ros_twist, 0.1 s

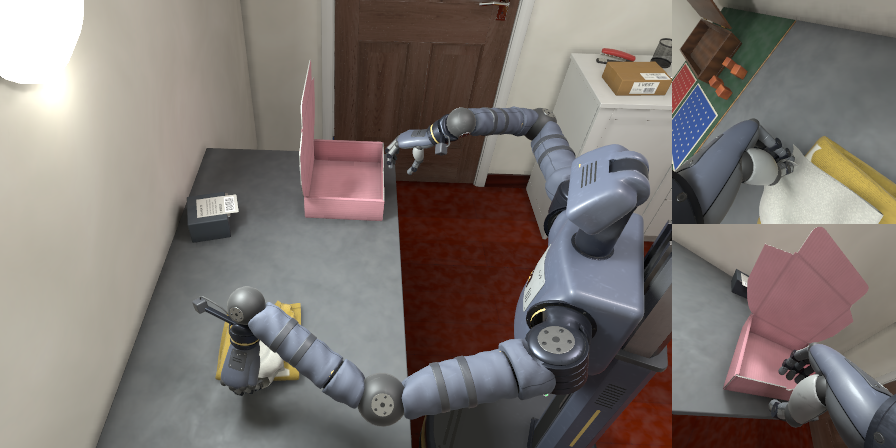R 524 -287 965, 17 0 -99, 98 1 17, 39, tips 15 20 124, 21 74 125, 4 74 125, -13 75 122, -28 76 109. L 652 402 845, 2 -31 -95, 7 -95 31, 0, tips 14 -41 125, 22 -51 126, 4 -50 125, -13 -47 122, -28 -49 109. Base. Camera 255 853 1879, 27 -66 -70, -92 -39 1

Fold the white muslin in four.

right_twist: {linear: {x: 0.000, y: 0.000, z: 0.000}, angular: {x: 0.00, y: 0.00, z: 0.00}}
right_gripper: {position: 0.039}
right_thumb: {thumb_x: 0.000, thumb_y: 0.000, thumb_z: 0.000}
right_index: {index_x: 0.000, index_y: 0.000, index_z: 0.000}
right_middle: {middle_x: 0.000, middle_y: 0.000, middle_z: 0.000}
right_ring: {ring_x: 0.000, ring_y: 0.000, ring_z: 0.000}
right_little: {little_x: 0.000, little_y: 0.000, little_z: 0.000}
left_twist: {linear: {x: -0.008, y: 0.008, z: -0.004}, angular: {x: 0.00, y: -0.01, z: 0.04}}
left_gripper: {position: 0.000}
left_thumb: {thumb_x: 0.000, thumb_y: 0.000, thumb_z: 0.000}
left_index: {index_x: 0.000, index_y: 0.000, index_z: 0.000}
left_middle: {middle_x: 0.000, middle_y: 0.000, middle_z: 0.000}
left_ring: {ring_x: 0.000, ring_y: 0.000, ring_z: 0.000}
left_little: {little_x: 0.000, little_y: 0.000, little_z: 0.000}
cmd_vel: {linear: {x: 0.000, y: 0.000}, angular: {z: 0.00}}
